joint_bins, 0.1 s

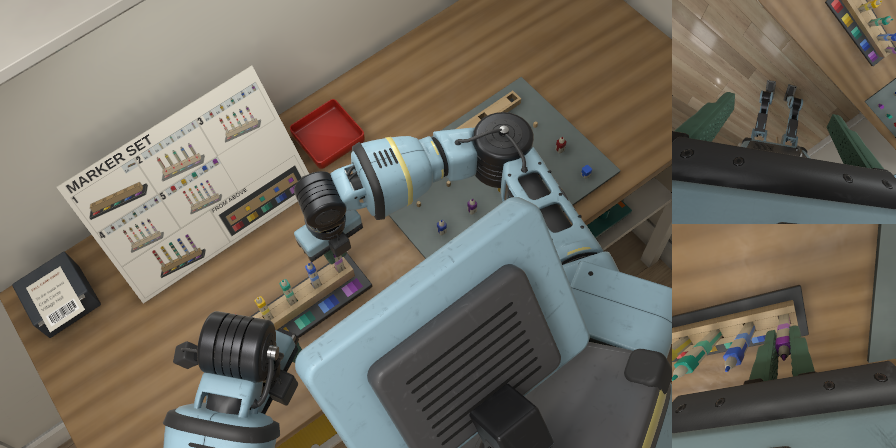R joints 112 49 -83 96 86 -93 76, 541 -283 109, 1 0 -100, -50 -87 0, 15. L joints 153 18 -81 86 -57 110 -103, 422 55 423, 0 0 -100, 0 -100 0, 110. Torso joints 391. Base. Camera 92 228 1481, 30 -36 -88, -89 -43 -13

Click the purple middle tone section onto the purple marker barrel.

129 128 129 129 129 126 129 0 128 128 128 129 128 128 128 255 128 128 128 128
